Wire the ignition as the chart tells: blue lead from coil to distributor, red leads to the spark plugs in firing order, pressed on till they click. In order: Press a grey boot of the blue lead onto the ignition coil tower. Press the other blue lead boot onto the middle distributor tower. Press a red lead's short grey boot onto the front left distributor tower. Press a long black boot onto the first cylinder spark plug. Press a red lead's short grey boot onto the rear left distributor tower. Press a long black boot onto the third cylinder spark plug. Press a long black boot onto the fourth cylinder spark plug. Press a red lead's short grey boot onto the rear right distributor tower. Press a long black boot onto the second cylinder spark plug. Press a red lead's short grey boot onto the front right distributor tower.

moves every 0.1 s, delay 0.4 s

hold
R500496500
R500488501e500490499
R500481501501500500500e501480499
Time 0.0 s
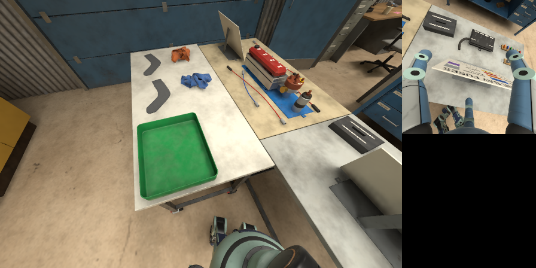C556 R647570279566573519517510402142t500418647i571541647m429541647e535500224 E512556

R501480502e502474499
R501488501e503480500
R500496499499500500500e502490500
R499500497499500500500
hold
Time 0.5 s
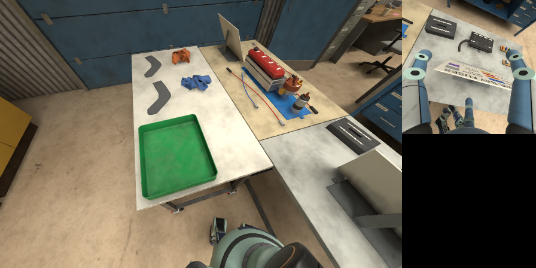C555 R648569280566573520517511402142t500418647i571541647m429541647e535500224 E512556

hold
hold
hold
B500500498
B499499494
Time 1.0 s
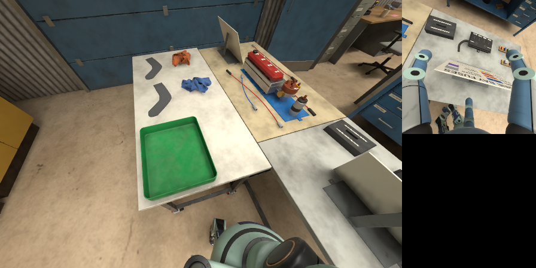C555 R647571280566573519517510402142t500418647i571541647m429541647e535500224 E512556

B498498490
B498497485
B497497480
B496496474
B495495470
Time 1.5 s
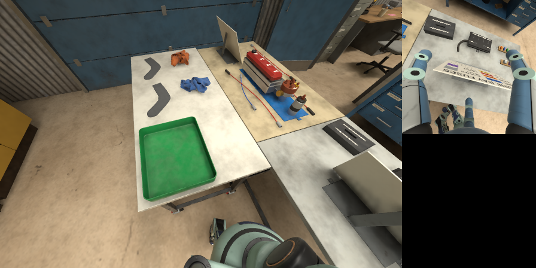C556 R647571280566573519517510402142t500418647i571541647m429541647e535500224 E512556

B494494465
B494494462
B493494458
B492493453
B491492449
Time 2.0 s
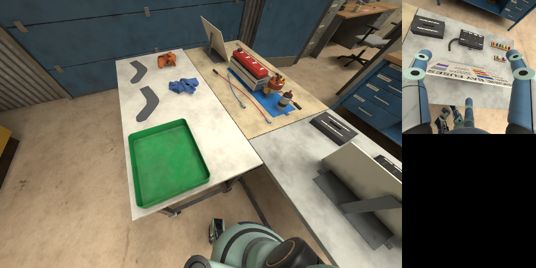C556 R647571280566573519517510402142t500418647i571541647m429541647e535500224 E512556

B491491445
B491490441
B490490438
B489490436
B488490432
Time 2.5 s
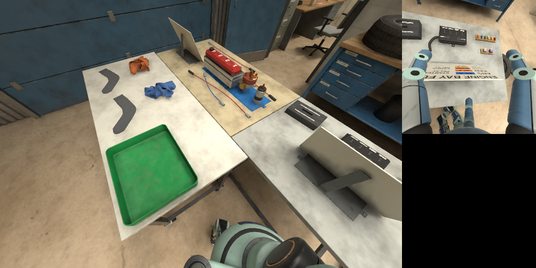C556 R647571280566573519517510402142t500418647i571541647m429541647e535500224 E512556

B488489429
B488489427
B488489426
B487488422
B486487421
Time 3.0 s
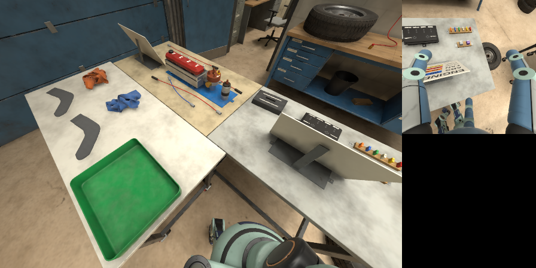C556 R647571280566573519517510402142t500418647i571541647m429541647e535500224 E512556

B486487420
B486488418
B486488415
B486487416
B486487416
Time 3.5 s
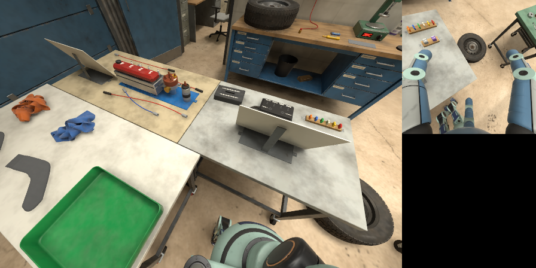C556 R647571280566573519517510402142t500418647i571541647m429541647e534500225 E512556

B485487414
B485487414
B485486414
B486487416
B486488417
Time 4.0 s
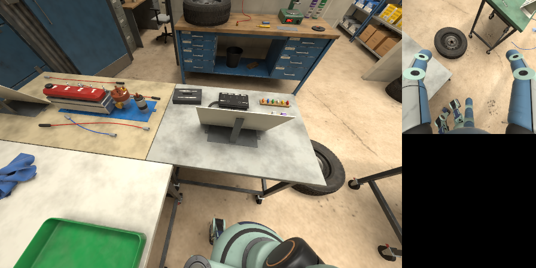C556 R647571280566573519517510402142t500418647i571541647m429541647e534500224 E512556

B486488417
B487487420
B487487421
B487488423
R500500500 B487489424
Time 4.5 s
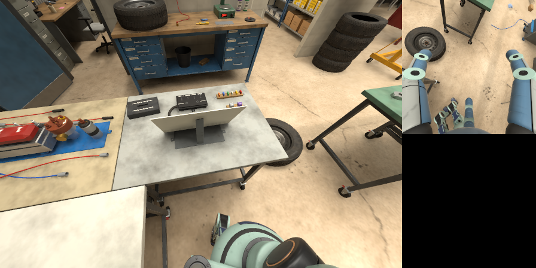C556 R647571280566573519517510402142t500418647i571541647m429541647e535500224 E512556

B487489425
B488489429
B489489432
B489490435
B489490438
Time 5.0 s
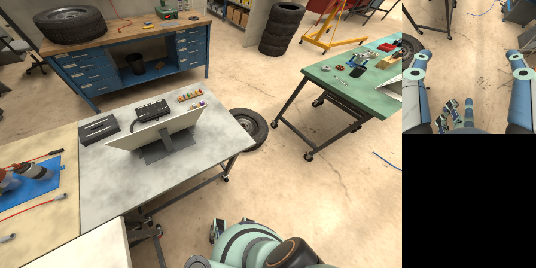C556 R648571280566573519517510402142t500418647i571541647m429541647e535500224 E512556

B490491443
B491492446
B492492449
B493492454
B493493458
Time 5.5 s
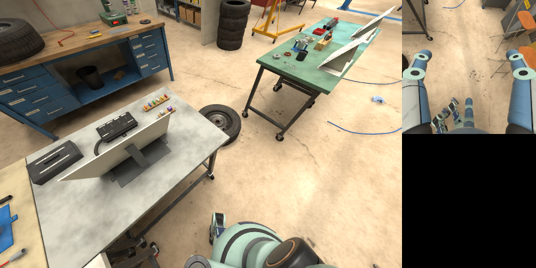C555 R648571280566573519517511402142t500418647i571541647m429541647e535500224 E512556

B494494462
B495495466
B495495470
B496496475
B497497480
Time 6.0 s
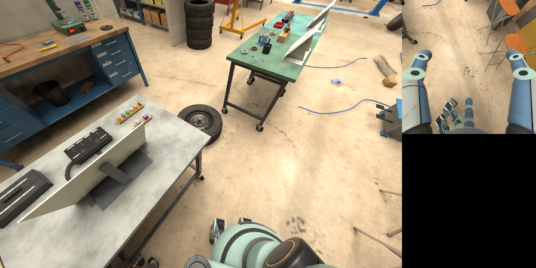C555 R647571280566573519517511402142t500418647i571541647m429541647e535500224 E512556

B497497485
B498498489
B499499494
hold
hold
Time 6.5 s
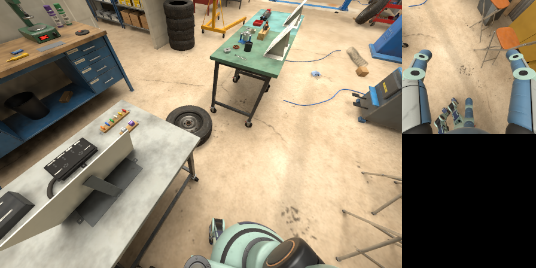C556 R648571280566573519517510402142t500418647i571541647m429541647e535500224 E512556

hold
hold
hold
B501499498
B502498495
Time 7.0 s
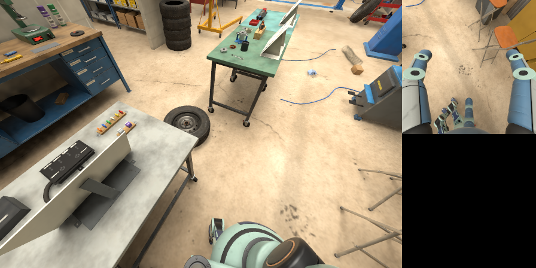C556 R648571280566573519517510402142t500418647i571541647m429541647e535500224 E512556

B504496491
B506494487
B507493484
B509491480
B510489476
B512487471
B514486468
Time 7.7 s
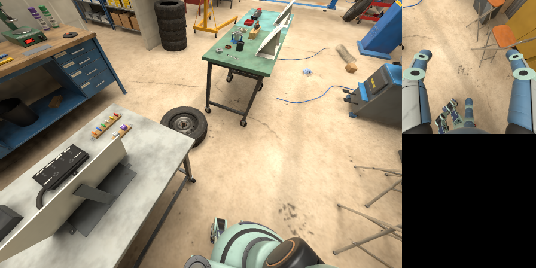C556 R648571280566573519517510402142t500418647i571541647m429541647e535500224 E512556

B515484465
B516482462
B518481459
B520479454
B521478451
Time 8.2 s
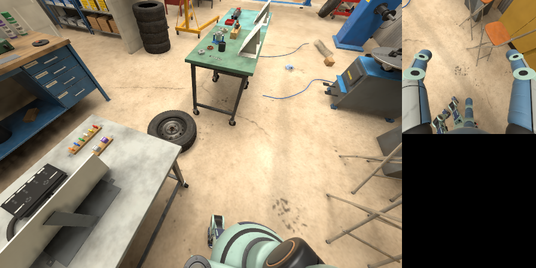C556 R648571280566573519517510402142t500418647i571541647m429541647e535500224 E512556

B521476449
B522475446
B524473442
B526472438
B527470436
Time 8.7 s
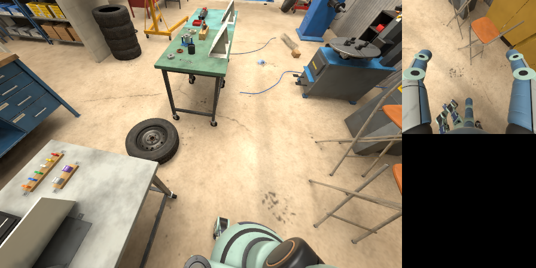C556 R648571280566573519517510402142t500418647i571541647m429541647e535500224 E512556

B527470435
B528469433
B529467429
B530466427
B530465427
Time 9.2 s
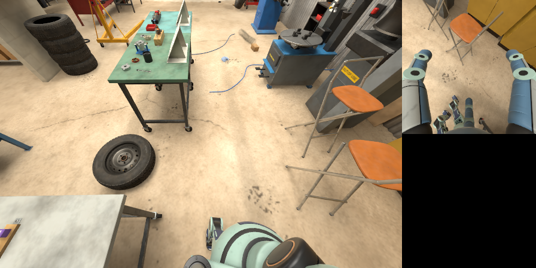C556 R648571280566573519517510402142t500418647i571541647m429541647e535500224 E512556

B531463423
B532463421
B533463421
B533462420
B533461418
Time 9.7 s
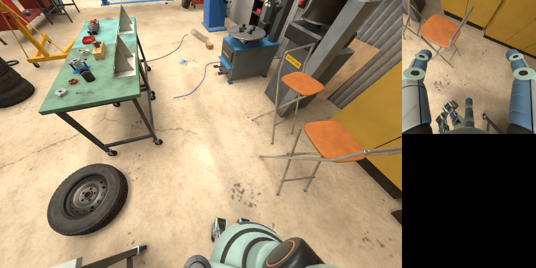C556 R648571280566573519517510402142t500418647i571541647m429541647e536500224 E512556

B534461416
B534461417
B535460415
B535459414
B535459415
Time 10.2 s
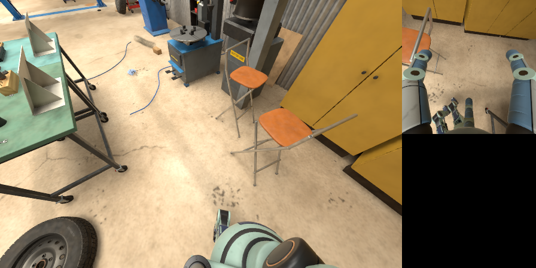C556 R647571280566573519517510402142t500418647i571541647m429541647e535500224 E512556

B534460415
B534460414
B535460415
B535459415
B535459414
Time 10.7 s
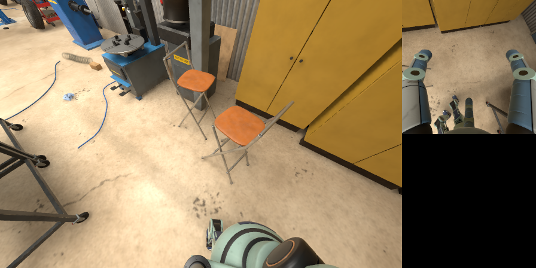C556 R648571280566573519517510402142t500418647i571541647m429541647e535500224 E512556

B535460414
B534461417
B533461418
B533462419
B532463421
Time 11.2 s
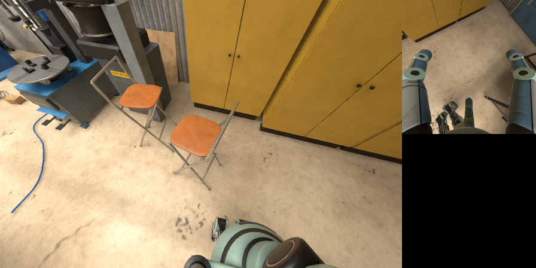C556 R647571280566573519517510402142t500418647i571541647m429541647e535500224 E512556

B532463422
B532463422
B531465425
B530466428
B529467429
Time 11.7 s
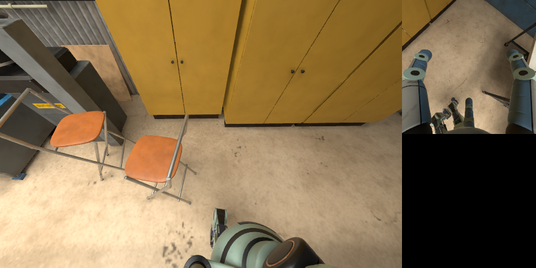C556 R648571280566573519517510402142t500418647i571541647m429541647e536500224 E512556

B528468432
B527469434
B526470436
B526471437
B525473441
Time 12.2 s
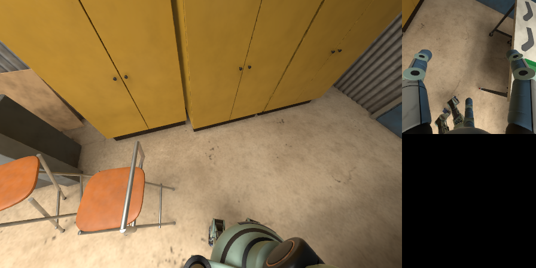C556 R648571280566573519517510402142t500418647i571541647m429541647e535500224 E512556

B523475445
B522476448
B521477450
B519479454
B518480457
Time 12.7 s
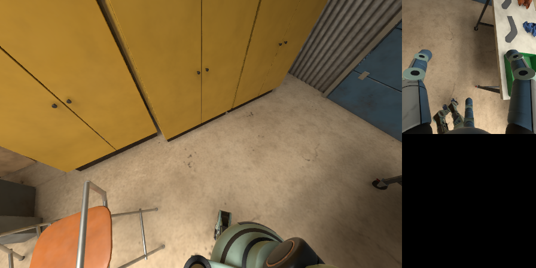C556 R647571280566573519517510402142t500418647i571541647m429541647e535500224 E512556

B517482461
B516484464
B514486467
B512488472
B511489475
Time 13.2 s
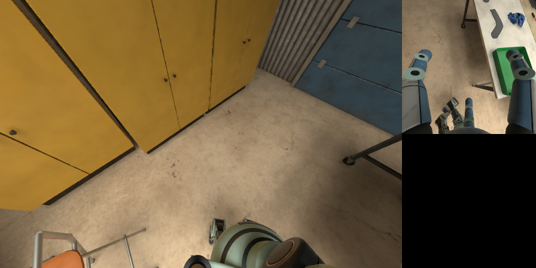C556 R647571280566573519517510402142t500418647i571541647m429541647e535500224 E512556

B509490479
B508492482
B506494486
B504496490
B503497494
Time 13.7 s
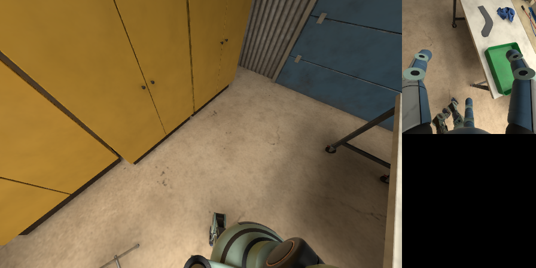C556 R648571280566573519517510402142t500418647i571541647m429541647e535500224 E512556

hold
B502500499
B504500499
B508500498
B511500497
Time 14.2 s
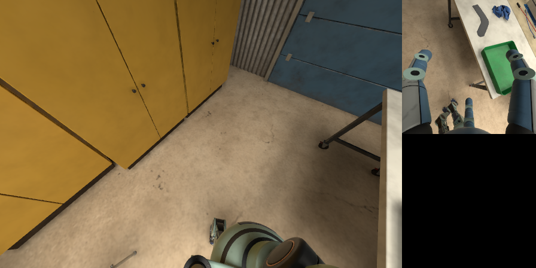C556 R647571280566573519517510402142t500418647i571541647m429541647e535500224 E512556

B515500496
B518500495
B521500494
B524500493
B527500492
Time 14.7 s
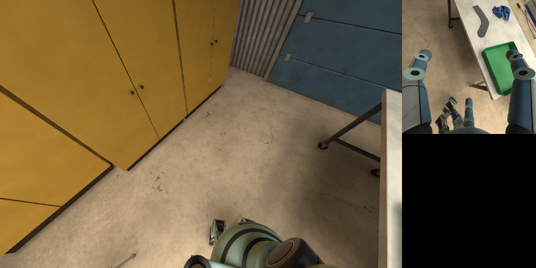C555 R648571280566573519517510402142t500418647i571541647m429541647e535500224 E512556

B530500491
B533500490
B536500490
B539500489
B541500488
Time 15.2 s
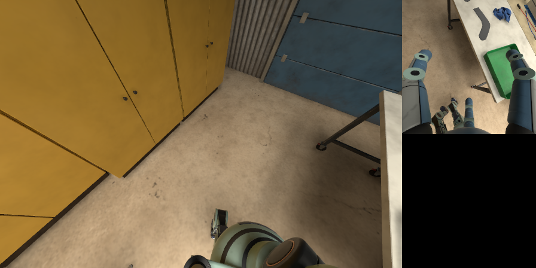C555 R648571280566573519517510402142t500418647i571541647m429541647e535500224 E512556

B544500487
B548500486
B549500486
B552499485
B555499485
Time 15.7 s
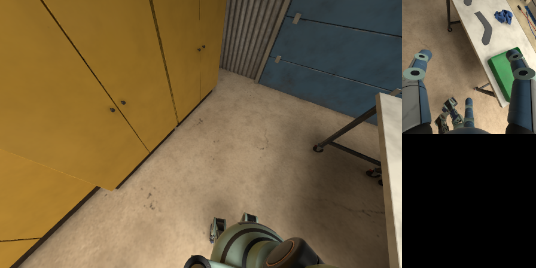C555 R648571280566573519517511402142t500418647i571541647m429541647e535500225 E512556

B557500484
B559500483
B560499482
B562499482
B564500482
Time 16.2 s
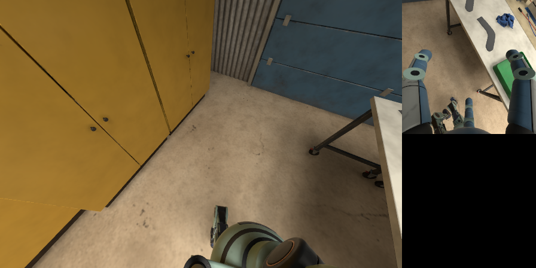C555 R647571280566573519517511402142t500418647i571541647m429541647e535500225 E512556

B566500481
B567499481
B568499481
B571499480
B570499479
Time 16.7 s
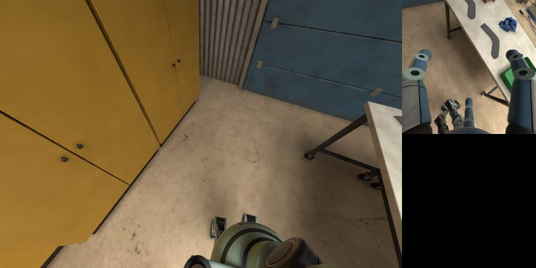C555 R648571280566573519517510402142t500418647i571541647m429541647e535500224 E512556

B571499479
B574499479
B573500479
B574500479
B576499478
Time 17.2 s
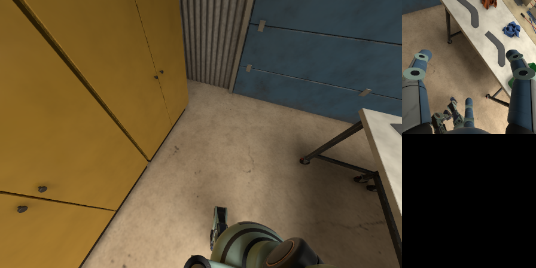C555 R648571280566573519517510402142t500418647i571541647m429541647e535500224 E512556

B575499479
B576499478
B575499478
B574499479
B574499479
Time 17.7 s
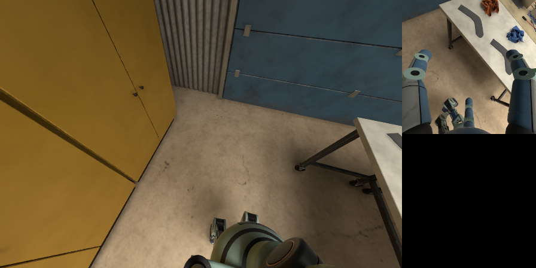C556 R648571280566573519517510402142t500418647i571541647m429541647e535500224 E512556

B575499478
B574499479
B573499479
B571499479
B571500480
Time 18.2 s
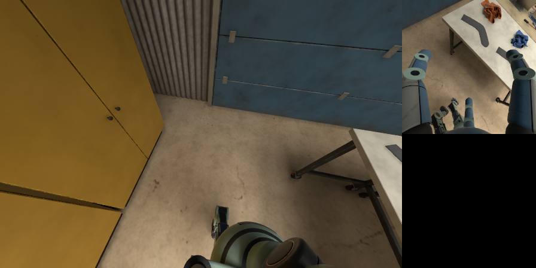C555 R648571280566573519517510402142t500418647i571541647m429541647e535500224 E512556

B571500480
B568499480
B567499481
B565499482
B563500482
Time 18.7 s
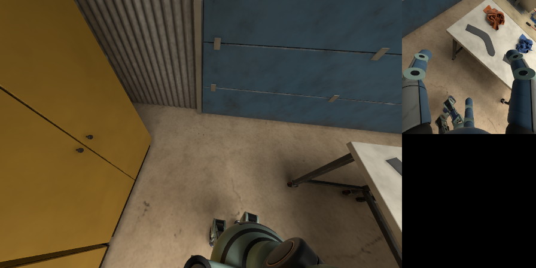C556 R648571280566573519517510402142t500418647i571541647m429541647e535500224 E512556

B562500482
B562500482
B558499483
B557499484
B554500485
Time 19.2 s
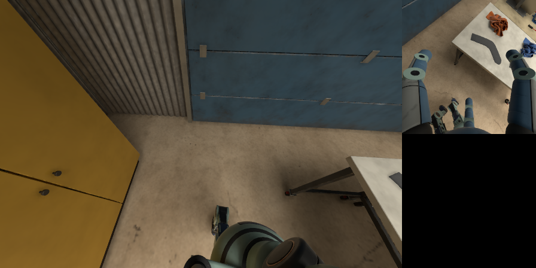C555 R648571280566573519517510402142t500418647i571541647m429541647e535500225 E512556

B552500485
B549500485
B547500486
B545500487
B543500488
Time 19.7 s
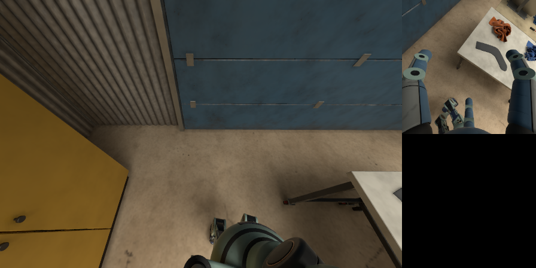C556 R648571280566573519517510402142t500418647i571541647m429541647e535500224 E512556

B539500489
B536500490
B533500491
B531500491
B528500492
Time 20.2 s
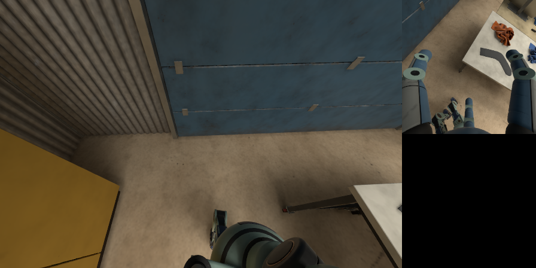C556 R648571280566573519517510402142t500418647i571541647m429541647e535500224 E512556

B524500493
B520500494
B518500495
B515500496
B511500497
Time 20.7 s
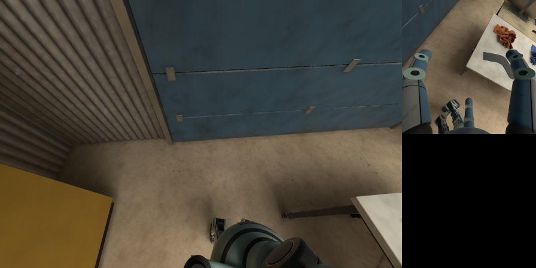C556 R648571280566573519517510402142t500418647i571541647m429541647e535500224 E512556

B508500497
B505500498
hold
hold
hold
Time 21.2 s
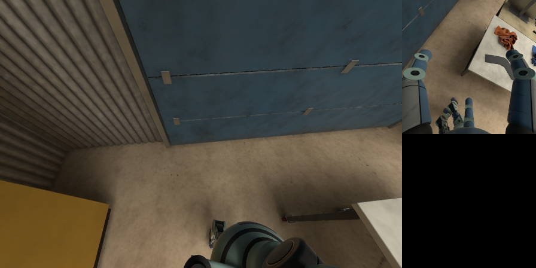C556 R648571280566573519517510402142t500418647i571541647m429541647e535500224 E512556

E498500
E487500
E475500
E471499
hold
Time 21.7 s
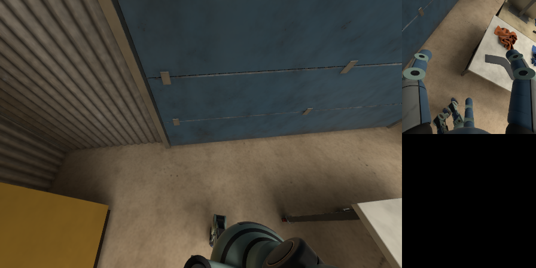C556 R647571280566573519517510402142t500418647i571541647m429541647e535500224 E512556

hold
hold
hold
hold
hold
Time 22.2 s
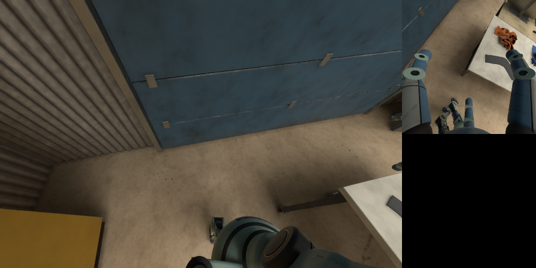C555 R641571296563573526528510404142t500418647i571541647m429541647e536500228 E505556

hold
B501500499
B504500496
B510501491
B517501485
B523502480
B528502475
B534502469
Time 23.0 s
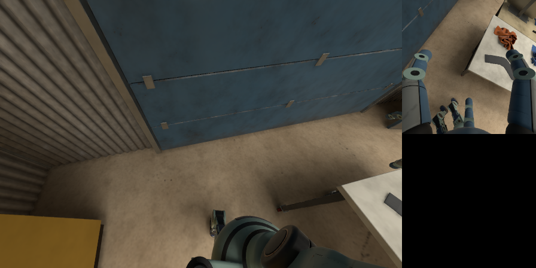C555 R641571297563573527528511405142t500418647i571541647m429541647e536500229 E505556

B539502465
B544502460
B548502456
B553502452
B557502448
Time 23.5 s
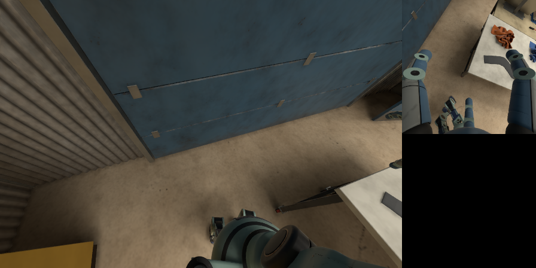C555 R641571297563573527528511405142t500418647i571541647m429541647e536500229 E505555

B560502445
B563502442
B567502439
B569501438
B570501437
